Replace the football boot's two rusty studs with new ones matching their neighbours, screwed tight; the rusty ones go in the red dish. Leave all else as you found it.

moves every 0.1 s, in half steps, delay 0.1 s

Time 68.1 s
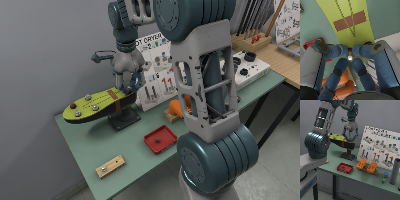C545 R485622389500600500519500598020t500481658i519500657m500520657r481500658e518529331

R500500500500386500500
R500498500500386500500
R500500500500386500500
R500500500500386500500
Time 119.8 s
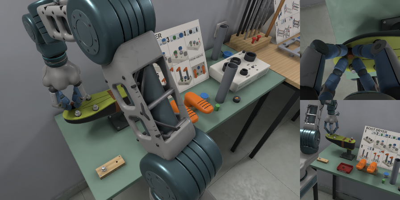C545 R439622368500600500593500463019t500481657i519500657m500519657r481500657e488532322

hold
hold
R500498500500496500500t500504500i496500500m500496500r504500500
R500498500500492500500
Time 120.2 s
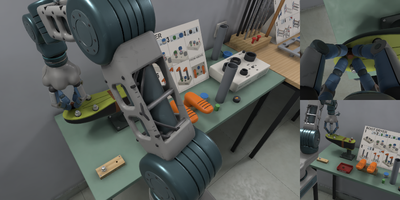C545 R439622368500600500593500464018t500481657i518500657m500518657r482500657e488532322

R500498500500486500500t500504500r504500500
R500500500500474500500t500504500i496500500m500496500r504500500
R500500500500440500500t500504500i496500500m500496500r504500500e509504508
R500500500500406500500t500504500i501500500m500496500r504500500
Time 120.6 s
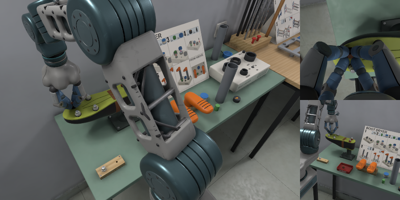C545 R439621368500600500598500479009t500486657i515500657m500514657r486500657e489533322

R500500500500388500500t500500499i499500499m500499499r501500499
R500502500500386500500t500504497i493500496m500493496r506500496
R500502500500386500500i491500496m500492495r507500496
R498500501500386500500t500505498i491500496m500491496r508500496
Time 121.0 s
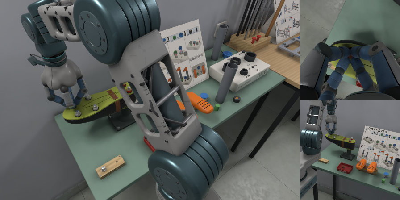C545 R439621368500600500577500564007t500488656i513500657m500513657r488500656e491533324

R498500501500386500500t500505498i491500496m500491496r508500496
R500500500498386501500t500506497i490500495m500490495r510500495
R500500500498386501500t500506497i489500495m500488494r511500495
R498500501500386500500t500507496i488500494m500487493r512500494
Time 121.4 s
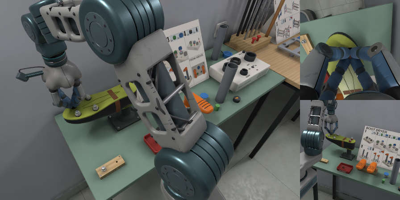C545 R439621368500600500515500599006t500488656i513500657m500513657r488500656e493534325

R498500501500386500500t500508496i487500493m500486492r513500493
R497500500500386500500e510510510
R497500500500384500500
R499500498500384500500
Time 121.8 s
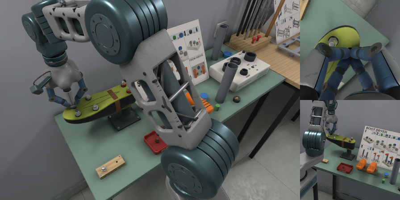C545 R439621368500600500429500570005t500488656i512500657m500512657r488500656e494536327

R499502498500386500500
R499502498500386500500
R499500498500386500500
R499500498500386500500
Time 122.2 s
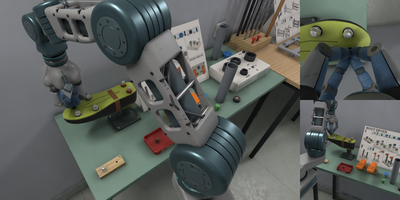C545 R439621368500600500400500505005t500488656i512500657m500512657r488500657e495537327

R499502498500386500500
R499502498500386500500
R499502498500386500500
R499500498500386500500i487500493m499487493
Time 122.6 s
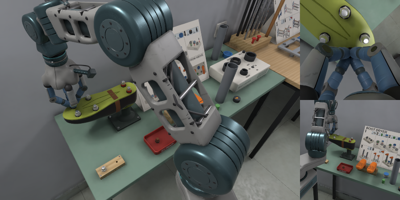C545 R439621368500600500429500430005t500488656i512500657m500512657r488500656e496538328

R499500498500386500500
R499500498500384500500e508512504
R499498498500384500500
R502498499500394500500
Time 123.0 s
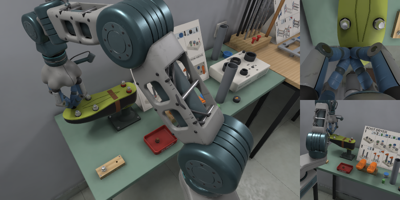C545 R439621368500600500516500401005t500488656i512500657m500512657r489500656e497540329

R500498500500434500500
R500498500500474500500
hold
R500496500t500504498i491500496m499492496r508500496
